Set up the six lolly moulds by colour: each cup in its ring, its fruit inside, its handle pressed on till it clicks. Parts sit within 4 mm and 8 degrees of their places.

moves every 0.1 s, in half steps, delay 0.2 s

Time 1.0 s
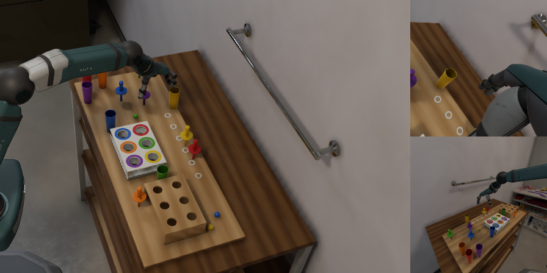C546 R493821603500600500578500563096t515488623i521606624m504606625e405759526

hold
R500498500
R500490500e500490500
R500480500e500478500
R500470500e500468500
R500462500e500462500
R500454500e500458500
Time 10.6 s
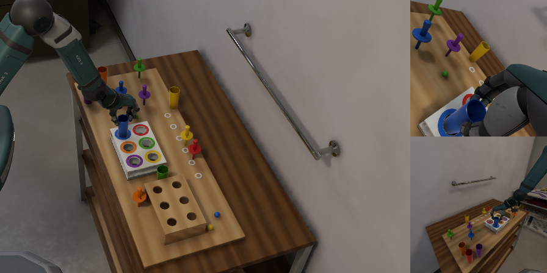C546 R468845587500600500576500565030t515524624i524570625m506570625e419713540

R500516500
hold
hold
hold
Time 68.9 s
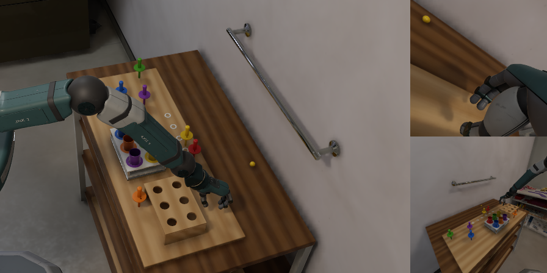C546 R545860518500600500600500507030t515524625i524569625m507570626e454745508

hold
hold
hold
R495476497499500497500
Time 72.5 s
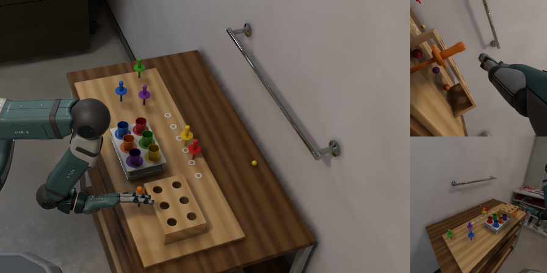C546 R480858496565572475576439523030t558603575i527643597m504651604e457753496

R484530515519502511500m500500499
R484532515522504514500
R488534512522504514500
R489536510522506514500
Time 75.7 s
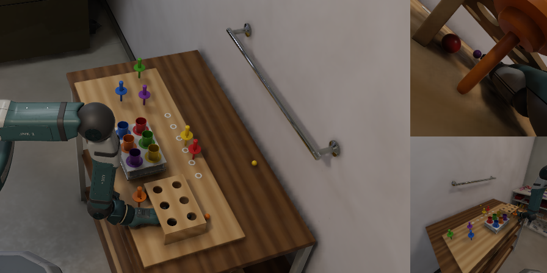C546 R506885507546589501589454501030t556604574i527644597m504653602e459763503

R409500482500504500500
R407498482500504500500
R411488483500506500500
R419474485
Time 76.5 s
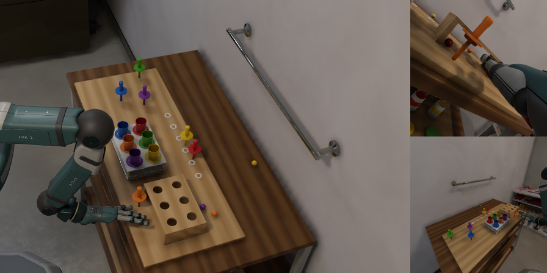C546 R473877501546589498589454496030t556604574i527644597m504653602e459764498

R500426500
R500442500
R500466500
hold
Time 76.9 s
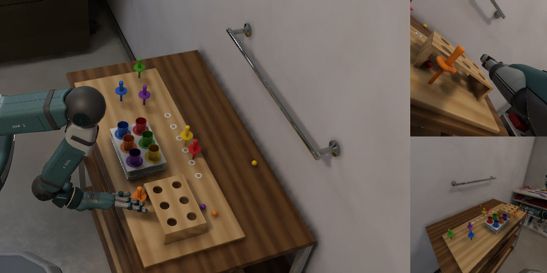C546 R472860501545589498589455496030t556604574i527644597m504653602e454745498

hold
hold
hold
hold
Rt511492505i500495505m500498503
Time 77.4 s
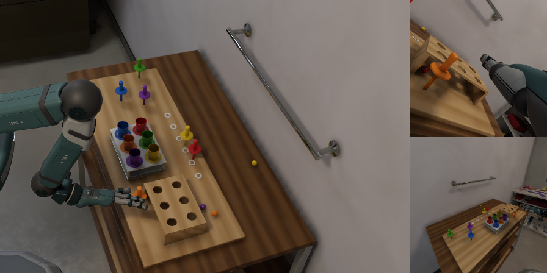C546 R471857501545589498589455496030t556604574i527644597m504653602e452740498

Rt523468520i499486514m501488511
Rt514438538i498471523m502477517
Rt481414546i498469522m502465519
Rt443412532i498479513m501472511
Rt445439515m501481507
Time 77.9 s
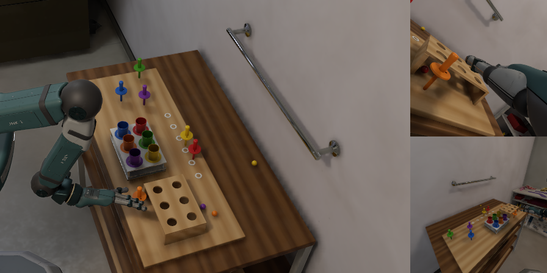C546 R471857501545589498589455496044t575578592i526631610m505642612e452740498

Ri499494502m500488503
Rt488488497m500491502
Rt494504499i500492502m500488500
R503496499501500507500t496513500i500483501m500485500
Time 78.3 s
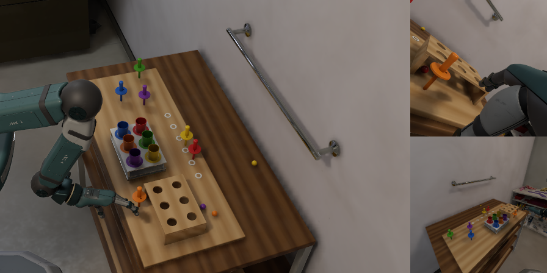C546 R471857501545589498589455496096t521493625i524609623m507612625e452740498

R506492501501500518500t497514500
R508490502501500527500t499513500i500487500m500487500
R510488502502500529500t500513500i500487500m500488500
R514484502501500507500t500514500i500487500m500488500
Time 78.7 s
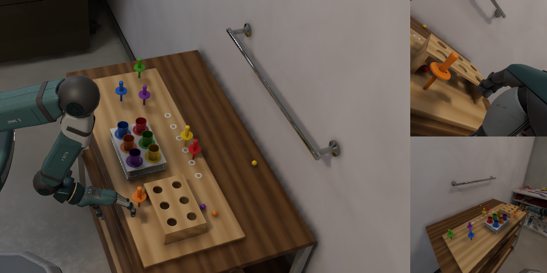C546 R472857501540592498591460495077t515502624i523592625m506596625e450735498

R521482503499498484500t500513500i500487500m500488500
R536482508498496479500t500511500i500488500m500488500
R554484512i500496500m500488500
R578482516501496503500t500502500i500496500m500495500
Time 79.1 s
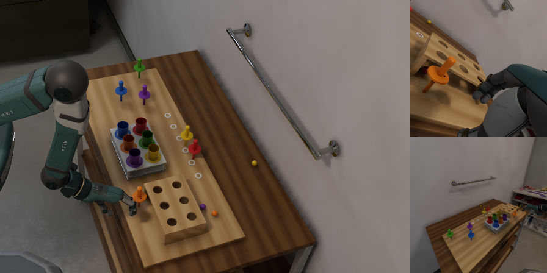C546 R475854501535594498594465496048t515517624i523577625m506582625e445727499

R596484520500494513500t500502500i500498500m500495500
R606486522501494518500t500500499i500498500m500500499
R606488522501494518500t500501500m500499500
R606490522501496518500t500501500m500499500
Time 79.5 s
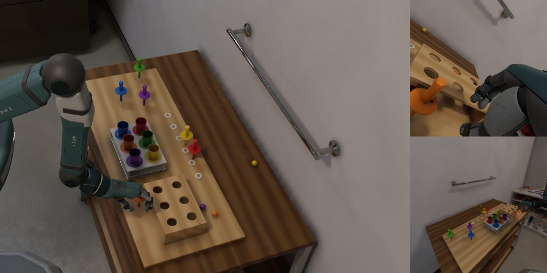C546 R490850504535594500594465499034t515523624i523571625m506572625e442723501

R606492522500496520500
R606494522500496520500
R606496522498496519500t500501500
R606502522499496517500t500501500i500499500
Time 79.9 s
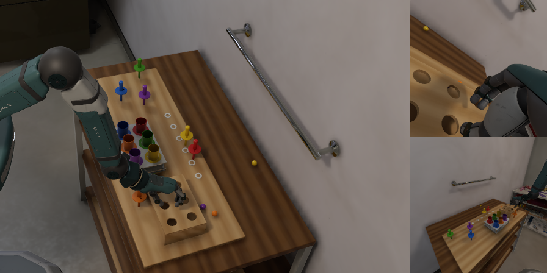C546 R513849509521598501598479502031t515524624i523570625m506571625e441721504

R605510522499496517500m500499500
R596526520500498515500t500501500
R580542517500498513500t500499500
R554552512500500509500t500499500
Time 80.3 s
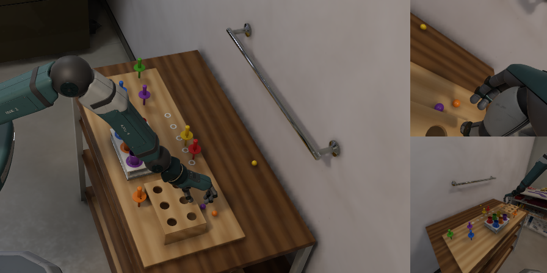C546 R535849514507600500600493506030t515525624i523569625m506570625e447730506

R528550506
R508530502500500500500
R502510501
hold
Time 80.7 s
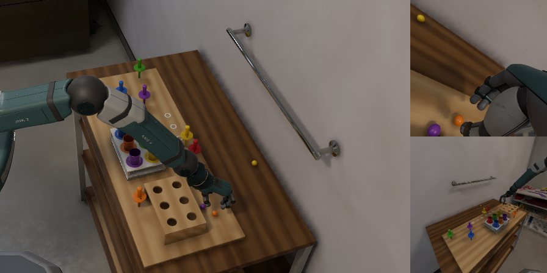C546 R547859517500600500600500506030t515524624i523569625m506569625e454745507

hold
hold
R499524497t500504500i500496500m500495500
R499546497
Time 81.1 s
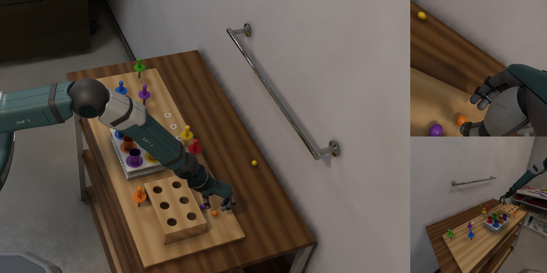C546 R547860517500600500600500506030t515524624i523569625m506569625e455747507

R501546498t500504500i500496500
R500530500t500504500i500496500m500495500
R498516499t500504500i500496500m500495500
R500504500t500504500i500496500
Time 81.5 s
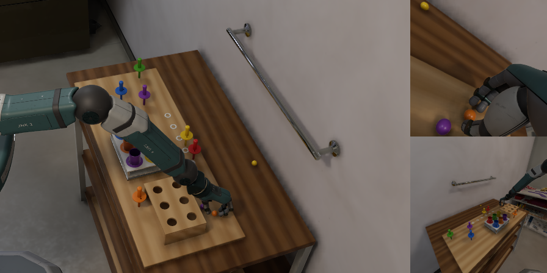C546 R547868517500600500600500506022t515528624i523565625m506565625e456752507

Rt500504500i500495500m500495500
Rt499501500i500495500m500495500
Rt499499500i500497500m501500500
R500496500t500502499i500500499m500500499
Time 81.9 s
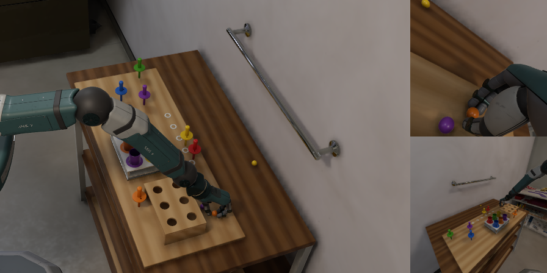C546 R547869517500600500600500506014t516531625i524561626m506560626e457753507

R497474503
R487446509500498500500t501504499
R469424523500496500500
R449420538500492500500
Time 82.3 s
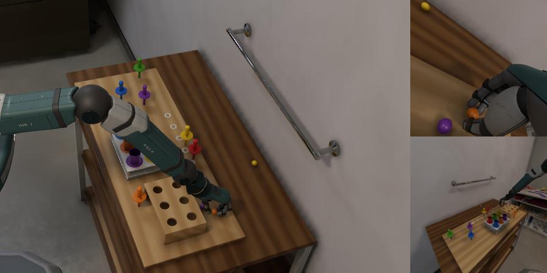C546 R547866517500600500600500506014t515531624i524560625m506560625e456752507

R433432551500490500500
R421450561499488502500t500502500
R414466566499486502500
R411478569499484502500
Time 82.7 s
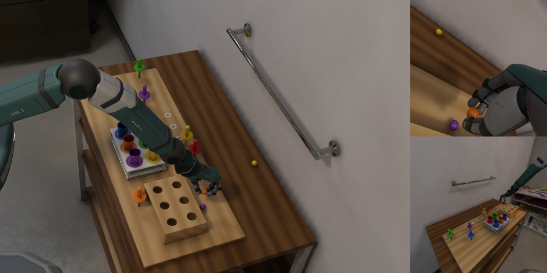C546 R535851525501600500599499512014t516531624i524561625m506560625e449734510

R410484571500484500500
R410484571502484501500
R410484571501484503500
R410486571499482502500
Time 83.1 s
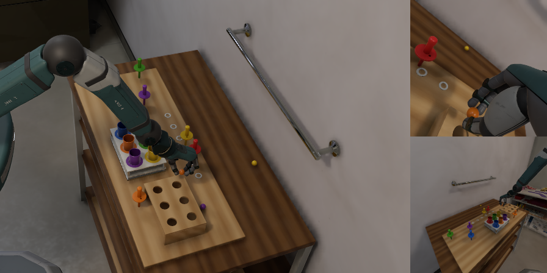C546 R516846539501600500597499524014t516531625i524561625m506560625e440722516

R409486573499480502500
R409486573499480502500
R409488573500478500500
R412492572500478500500
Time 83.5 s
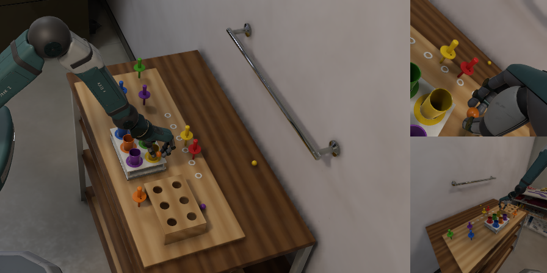C546 R498842554500600500593500537014t516531625i524561625m506560625e431715523

R419502566502480501500
R429512558501482503500
R449522540499486502500
R469526525
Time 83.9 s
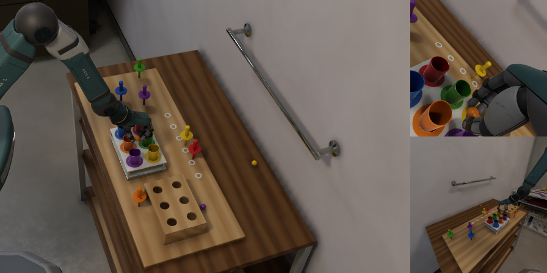C546 R480842567501600500586499550014t516531625i524561625m506560625e423710529

R485520513502498501500
hold
hold
hold
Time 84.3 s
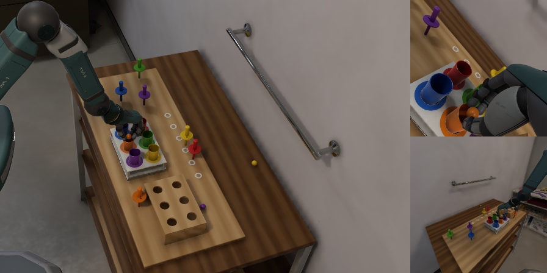C546 R474846572500600500584500555014t516531625i524561625m506560625e423712533

R500498500
R498496499t500501500
R498494499t500499500i500501500m500501500
R500494500t500497500i500504500m500504500
R500494500t500495500i500506500m500506500
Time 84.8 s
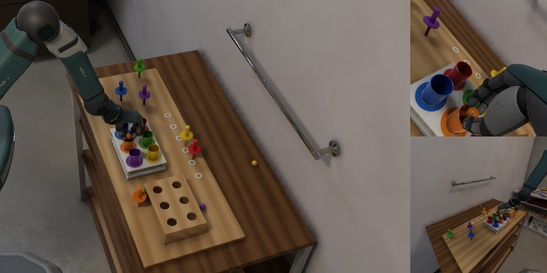C546 R474846572500600500584500555014t516531625i524561625m506560625e423712533

R501490498t500493500i500507500m500508500
R504478482500504500500t500495500
R509468460500508500500
R518470433500516500500
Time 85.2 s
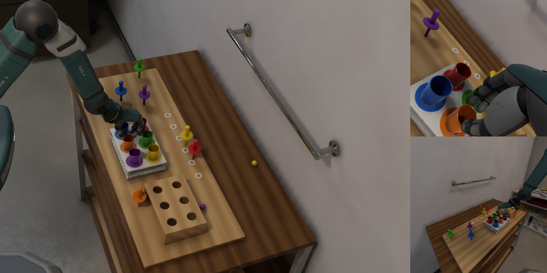C546 R474844572500600500584500555024t515527625i524566625m506566625e422711533

R523478412500522500500
R526488400500524500500
R526494395497524501500
R526498395497526501500
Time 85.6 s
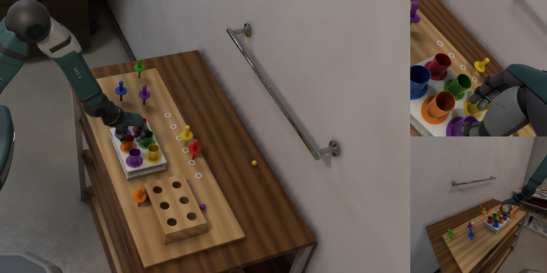C546 R477838559500600501589500545030t515524625i524569625m506569625e419706525

R528500396500526500500
R527502398500526500500
R525506403498524499500
R522512420498518499500
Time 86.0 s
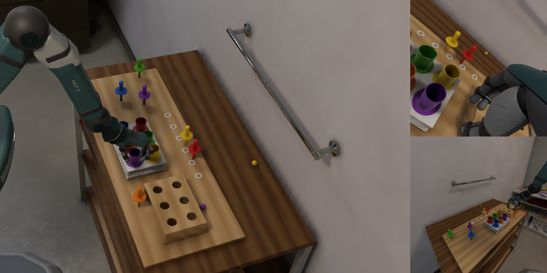C546 R483838538500600501596500528030t515524625i524569625m506569625e421705516

R516516441498514499500
R509510467
R502504486
hold
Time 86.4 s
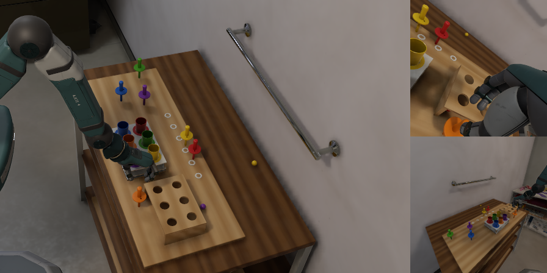C546 R487840522500600500599500514030t515524625i524569625m506569625e424706509

hold
hold
R501520498t500507500i500497501m500495500
R501542498
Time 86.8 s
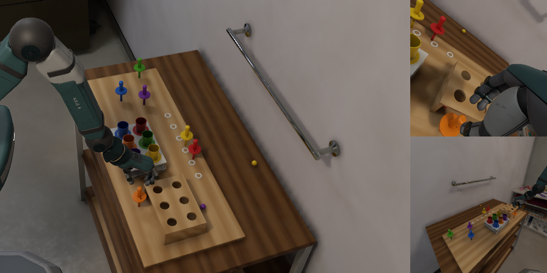C546 R487840521500600500599500513030t515524625i524569625m506569625e425706509

R503552499i500496500m500495500
R500548500t500505500i500494500m500495500
R498538499t500505500i500494500m500495500
R500526500t500505500i500495500m500495500
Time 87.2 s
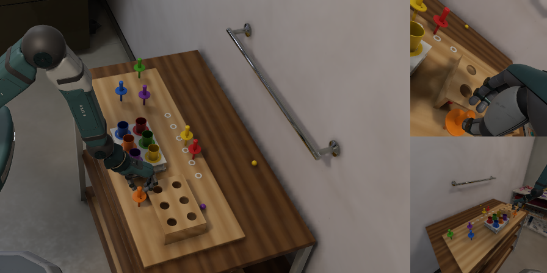C546 R487849520500600500599500513019t515530625i524565626m506564625e431711509

Rt500505500i500494500m500495500
R500504500t500505500i500494500m500495500
Rt500501500i500494500m500495500
Rt500503499i499498499m500499499
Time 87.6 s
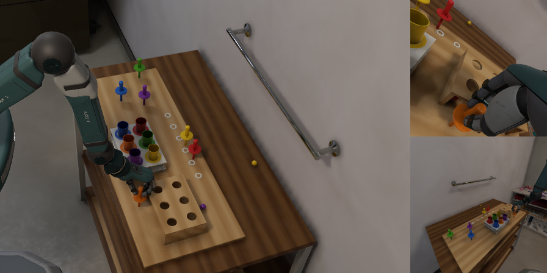C546 R488853520500600500599500513008t516535625i524559626m506558626e435716510

Rt500507497i499498498m500499498
R500496500
R498474504t500508498i500497499m500497499
R497448512500498500500i499496499m500496499
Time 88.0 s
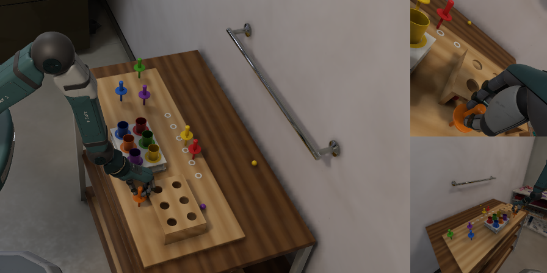C546 R487853520500600500599500513006t515536625i524557625m506558625e435716510

R493426530500492500500
R486420549500488500500
R482426569500482500500
R479438583500480500500
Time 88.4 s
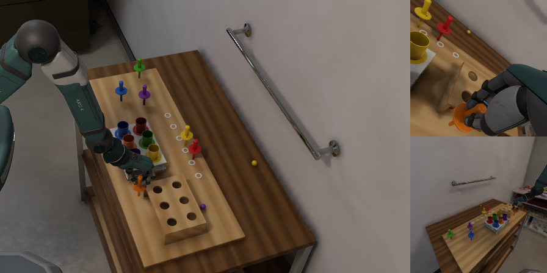C546 R486842525500600500599500517006t515536625i524557626m507558625e428709510

R477452593499478502500
R476462599499476502500
R475470603500474500500
R474476605502474501500
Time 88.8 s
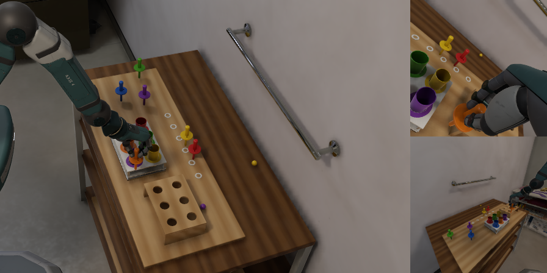C546 R482829542500600500595500532006t515536625i524557626m507558625e415701514

R474486605502476501500
R475496598502478501500
R480512577502484501500
R486522551502490501500
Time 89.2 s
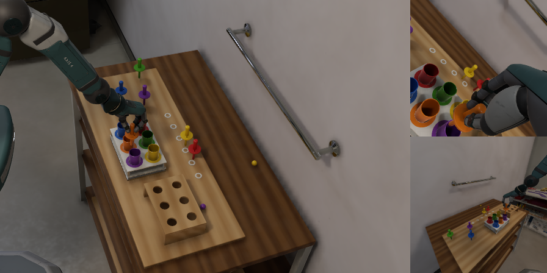C546 R477825562500600499587500549006t515536625i524557626m507558625e410699520

R492518527500494500500
Rt502507498
hold
hold
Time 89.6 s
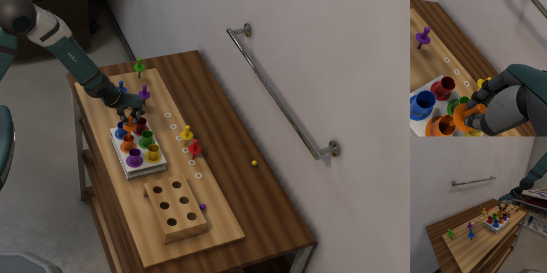C546 R475828571500600499584501555006t515536625i524557626m507558625e412702526

hold
R498522499
R499546497
R501558498
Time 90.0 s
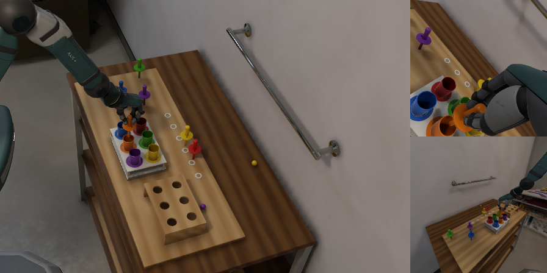C546 R474828572500600500584500555006t516536625i524557626m507557625e412702526

R501554498
R498542499
R498532499503500499500
R500532500
